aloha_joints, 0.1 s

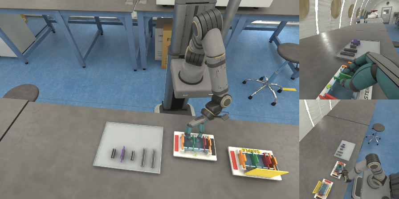R joints 26 24 39 136 75 -63 27, 473 -62 919, 74 -8 -67, -9 -100 3, 12, tips 13 27 104, 18 52 105, 4 52 105. Torso joints 541. Camera 723 -250 1576, -59 -1 -81, 2 100 -2
[0.460, 0.423, 0.689, 2.365, 1.304, -1.106, 0.476, 0.15, 0.013, 0.027, 0.104, 0.018, 0.052, 0.105, 0.004, 0.052, 0.105, 0.541]

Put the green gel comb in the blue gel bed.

[0.462, 0.415, 0.691, 2.368, 1.308, -1.103, 0.473, 0.17, 0.013, 0.026, 0.104, 0.018, 0.052, 0.105, 0.003, 0.052, 0.105, 0.541]
